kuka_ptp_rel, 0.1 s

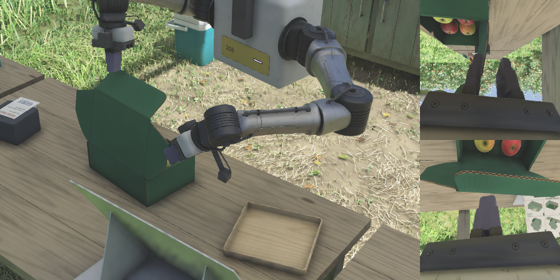R joints 109 14 -86 77 102 -90 41, 579 4 1119, 16 16 -98, -40 91 8, 0. L joints 92 55 -87 81 128 -67 -69, 615 294 1009, 18 -70 -69, 98 10 15, 24. Torso joints 231. Base. Camera 1420 1267 1846, -58 -62 -54, -74 68 1

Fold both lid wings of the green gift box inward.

R: PTP_REL {A1 -0.78, A2 2.71, A3 1.19, A4 2.29, A5 -0.54, A6 1.37, A7 -3.78}
R: GRIP(0.5)
L: PTP_REL {A1 -0.01, A2 0.01, A3 0.00, A4 0.05, A5 0.00, A6 0.04, A7 0.03}
